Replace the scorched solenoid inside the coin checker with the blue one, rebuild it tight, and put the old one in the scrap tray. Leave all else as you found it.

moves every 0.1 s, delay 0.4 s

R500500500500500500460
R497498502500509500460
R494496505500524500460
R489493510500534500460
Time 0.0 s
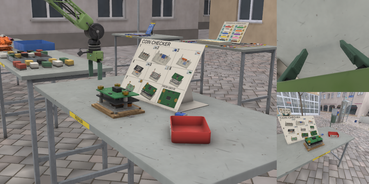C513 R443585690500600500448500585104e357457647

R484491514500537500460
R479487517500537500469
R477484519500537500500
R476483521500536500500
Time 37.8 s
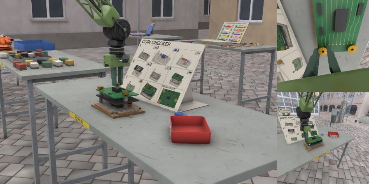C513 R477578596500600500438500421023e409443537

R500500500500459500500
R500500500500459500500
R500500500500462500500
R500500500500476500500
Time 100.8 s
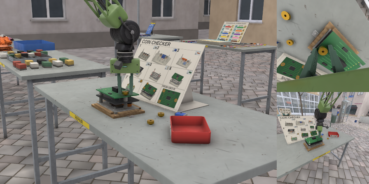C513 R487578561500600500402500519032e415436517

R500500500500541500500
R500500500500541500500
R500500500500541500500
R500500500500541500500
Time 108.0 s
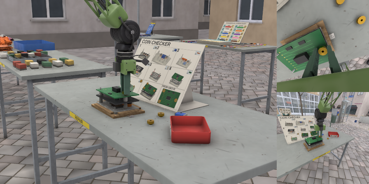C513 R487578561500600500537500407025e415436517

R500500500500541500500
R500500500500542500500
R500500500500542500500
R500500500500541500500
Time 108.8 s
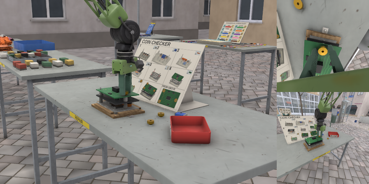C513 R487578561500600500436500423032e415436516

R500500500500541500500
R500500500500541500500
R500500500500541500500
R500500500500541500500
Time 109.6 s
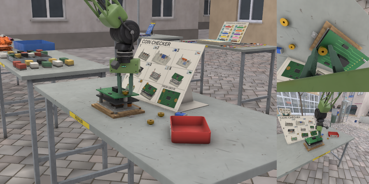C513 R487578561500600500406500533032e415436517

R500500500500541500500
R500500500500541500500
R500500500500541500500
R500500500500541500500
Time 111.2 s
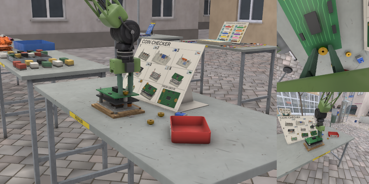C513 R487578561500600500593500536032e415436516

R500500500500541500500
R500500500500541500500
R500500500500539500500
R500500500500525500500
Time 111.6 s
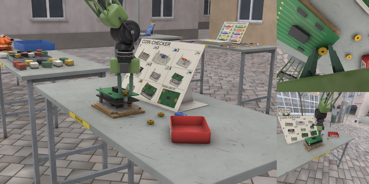C513 R487578561500600500597500476032e415436517

R500500500
hold
hold
R500500500500483500481
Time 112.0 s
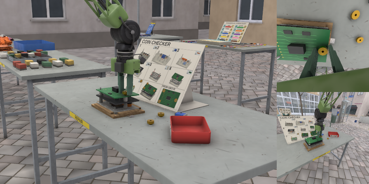C513 R487578561500600500569500427032e415436517

R500500500500466500500
R500500500500459500500
R500499500500459500500
R500499500500459500500
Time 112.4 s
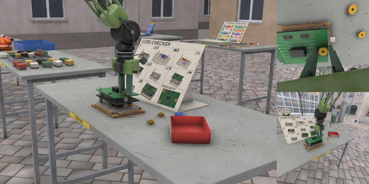C513 R487578561500600500568500427032e415436517

R500499500500458500500
R500499500500458500500
R500499500501459500500
R500499500501459500500
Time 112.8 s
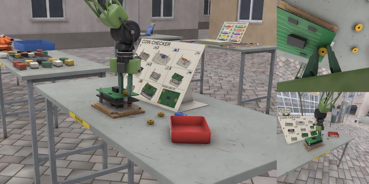C513 R487578561500600500597500478024e415436517

R500499500500459500500
R500499500500459500500
R500499500500459500500
R500499500500459500500
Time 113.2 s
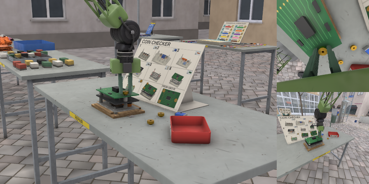C513 R487578561500600500593500538024e415436517

R500499500500458500500
R500499500500458500500
R500499500500459500500
R500499500500459500500
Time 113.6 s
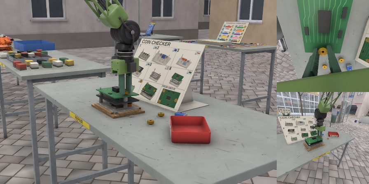C513 R487578561500600500555500584024e415436517

R500499500500459500500
R500499500500459500500
R500499500500459500500
R500499500500458500500
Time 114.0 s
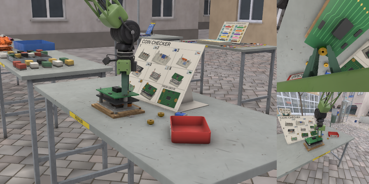C513 R487578561500600500497500600024e415436517

R500499500500458500500
R500499500500459500500
R500499500500459500500
R500499500500459500500
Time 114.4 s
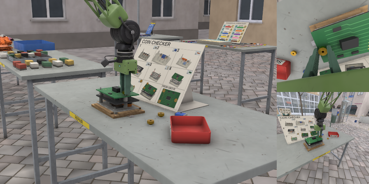C513 R487578561500600500440500580024e415436517

R500499500500459500500
R500499500500459500500
R500499500500459500500
R500499500500459500500
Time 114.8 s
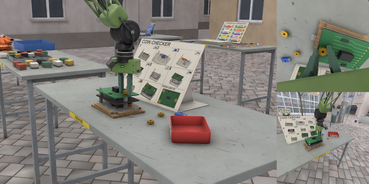C513 R487578561500600500405500531024e415436517

R500499500500458500500
R500499500500458500500
R500499500500459500500
R500499500500459500500
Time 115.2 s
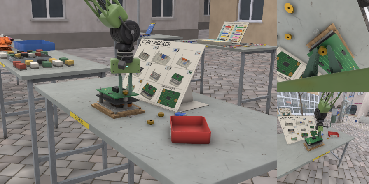C513 R487578561500600500404500472024e415436517

R500499500500459500500
R499499500500459500500
R499499500500459500500
R500499500500458500500
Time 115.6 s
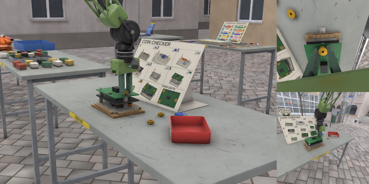C513 R487578561500600500437500422024e415436517

R500499500500458500500
R500499500500462500500
R500499500500476500500
R500499500500491500500
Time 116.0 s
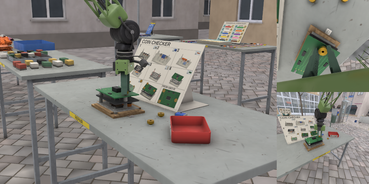C513 R487578561500600500493500400024e415436517

hold
hold
hold
hold
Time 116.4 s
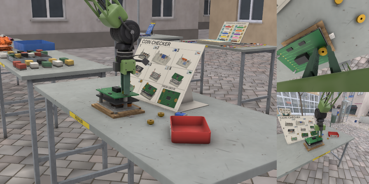C513 R487578561500600500537500407024e415436516

hold
R500498499
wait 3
R500499500500517500510
R500499500500533500508
R500499500500540500500
R500500500500541500500
R500500500500542500500
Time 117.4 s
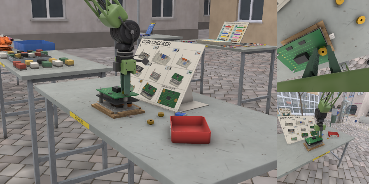C513 R487578561500600500528500404026e415436516

R500500500500542500500
R500500500500541500500
R500500500500541500500
R500500500500541500500
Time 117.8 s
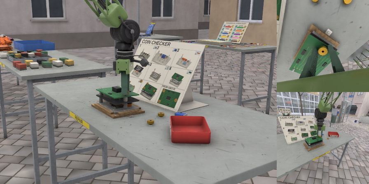C513 R487578561501600500469500405032e415436516

R500500500500541500500
R500500500500541500500
R500500500500541500500
R500500500500541500500
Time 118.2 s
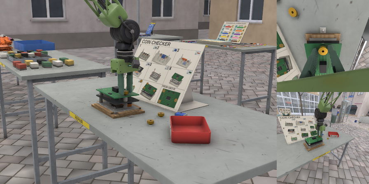C513 R487578561501600500420500440032e415436516

R500500500500541500500
R500500500500541500500
R500500500500541500500
R500500500500541500500
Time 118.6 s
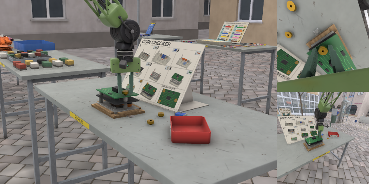C513 R487578561500600500400500496032e415436516

R500500500501542500500
R500500500501542500500
R500500500500541500500
R500500500500541500500
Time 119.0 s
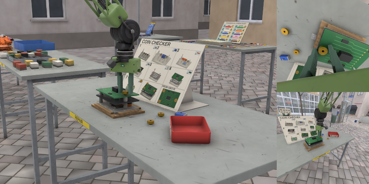C513 R487578561500600499416501554032e415436517

R500500500500541500500
R500500500500541500500
R500500500500541501500
R500500500500541500500
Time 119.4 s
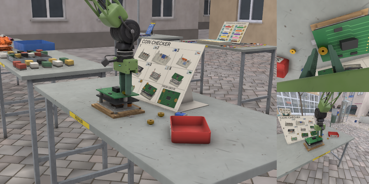C513 R487578561500600500462500592032e415436516

R500500500500541500500
R499500500500541500500
R500500500500542500500
R500500500500542500500
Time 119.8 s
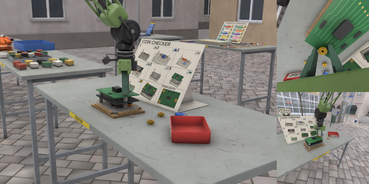C513 R487578561500600500521500598032e415436516

R500500500500541500500
R500500500500541500500
R500500500500541500500
R500500500500541500500
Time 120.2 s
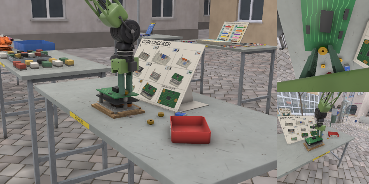C513 R487578561500600500574500568032e415436516

R500500500500541500500
R500500500500541500500
R500500500500541500500
R500500500500541500500
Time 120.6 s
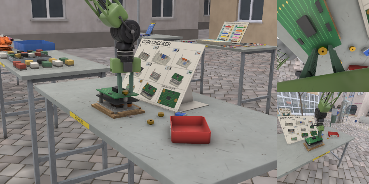C513 R487578561500600500599500514032e415436516

R500500500500541500500
R500500500500539500500
R500500500500525500500
hold
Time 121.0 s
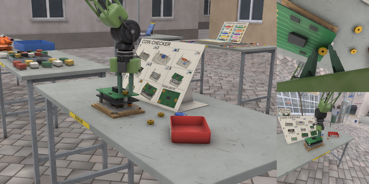C513 R487577561500600500589500455032e415436516

hold
hold
R500500500500483500481
R500500500500466500500
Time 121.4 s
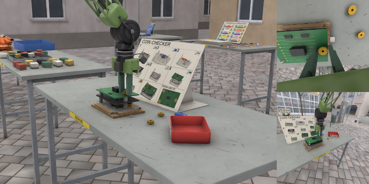C513 R487578561500600501566500425032e415436516

R500500500500459500500
R500500500500459500500
R500500500500459500500
R500500500500459500500
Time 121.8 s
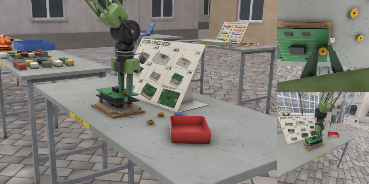C513 R487578561500600500582500443024e415436516

R500500500500459500500
R500500500500459500500
R500500500500458500500
R500500500500458500500
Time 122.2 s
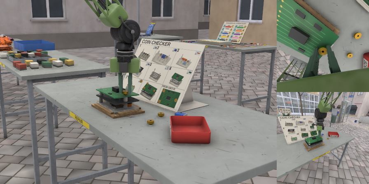C513 R487578561500600500600500500023e415436516

R500500500500459500500
R501500500500459500500
R501500500500459500500
R500500500500459500500
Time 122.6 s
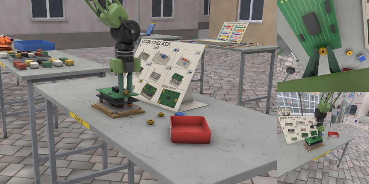C513 R487578561500600500582500558023e415436516

R500500500500459500500
R500500500500458500500
R500500500500458500500
R500500500500459500500
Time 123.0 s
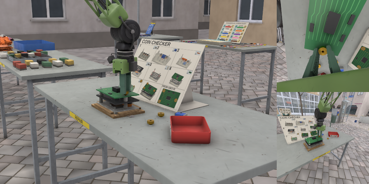C513 R487578561500600500534500594023e415436517

R500500500500459500500
R500500500500459500500
R500500500500459500500
R500500500500459500500
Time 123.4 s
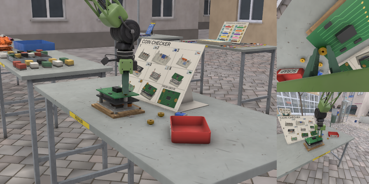C513 R487578561500600500474500597023e415436516

R500500500500458500500
R500500500500458500500
R500500500500459500500
R500500500500459500500
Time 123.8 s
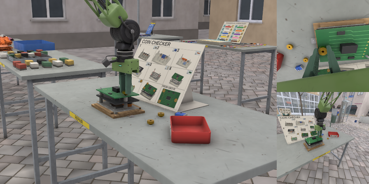C513 R487578561500600500424500565023e415436516

R500500500500459500500
R500500500500459500500
R500500500500459500500
R500500500500459500500
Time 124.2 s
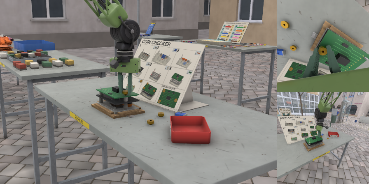C513 R487578561500600500400500509023e415436516

R500500500500459500500
R500500500500458500500
R500500500500458500500
R499500500500459500500
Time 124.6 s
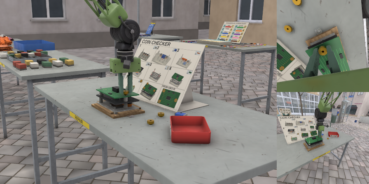C513 R487578561500600500413500451023e415436516

R499500500500459500500
R500500500500459500500
R500500500500459500500
R500500500500459500500
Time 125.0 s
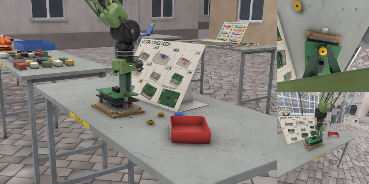C513 R487577561500600500457500410023e415436516

R500500500500461500500
R500500500500475500500
hold
hold
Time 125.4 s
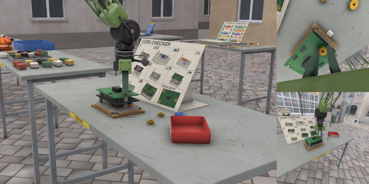C513 R487577561500600500516500401023e415436516

hold
hold
hold
hold
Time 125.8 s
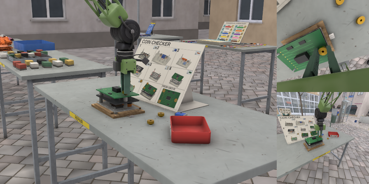C513 R487577561500600500537500407023e415436516

hold
R500501500500517500510
R500501500500534500509
R500501500500542500500
R500500500500542500500
R500499500500542500500
R500500500500542500500
R500500500500542500500
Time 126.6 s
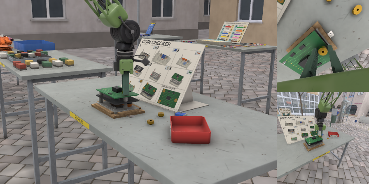C513 R487578561500600500498500400032e415436516

R500500500500542500500
R500500500500542500500
R500500500500542500500
R500500500500542500500
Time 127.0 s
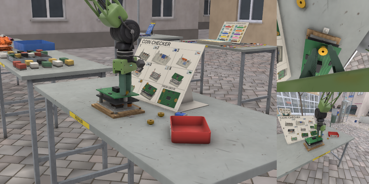C513 R487578561500600500440501420032e415436516

R500500500500542500500
R500500500500542501500
R500500500500542501500
R500500500500542500500
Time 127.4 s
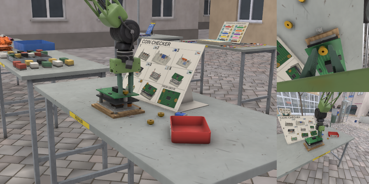C513 R487578561501600500405501469032e415436516

R500500500500542500500
R500500500500542500500
R500500500500542500500
R500500500500542500500
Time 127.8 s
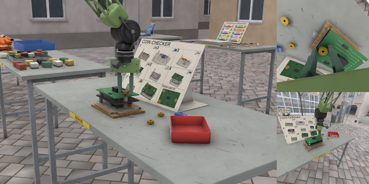C513 R487578561500600500405500530032e415436516

R500500500500542500500
R500500500500542500500
R500500500500542500500
R500500500500542500500
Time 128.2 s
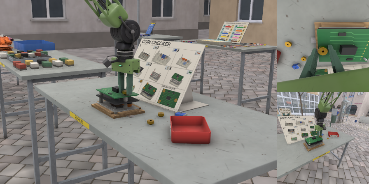C513 R487578561500600500440500580032e415436516

R500500500500542500500
R500500500500539500500
R500500500500524500500
R500500500500509500500
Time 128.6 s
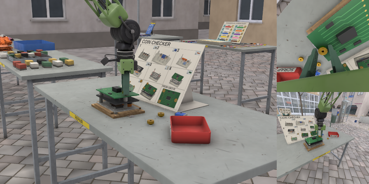C513 R487578561500600500498500600032e415436516

hold
hold
R500501500500482500481
R500500500500465500500
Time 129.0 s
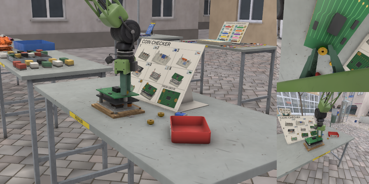C513 R487578561500600500535500594032e415436516

R500500500500458500500
R500500500500458500500
R500499500500458500500
R500499500500458500500
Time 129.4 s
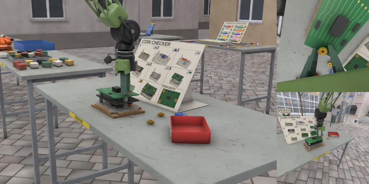C513 R487578561500600500511500599026e415436516

R500499500500458500500
R500499500500458500500
R500499500500458500500
R500499500500458500500
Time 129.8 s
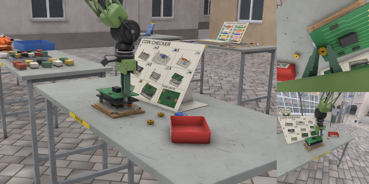C513 R487578561500600500451500587025e415436516

R500499500500458500500
R500499500500458500500
R500499500500458500500
R500499500500458500500
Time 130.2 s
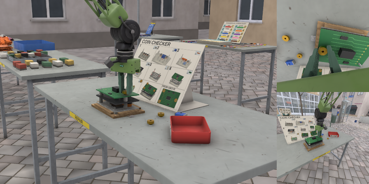C513 R487578561500600500409500542025e415436516

R500499500500458500500
R500499500500458500500
R500499500500458500500
R500499500500458500500
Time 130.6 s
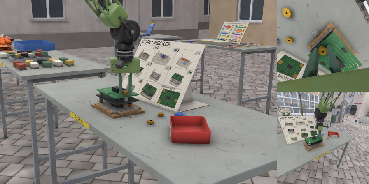C513 R487578561500600500402500482025e415436516

R500499500500458500500
R500500500500458500500
R500500500500458500500
R500500500500458500500
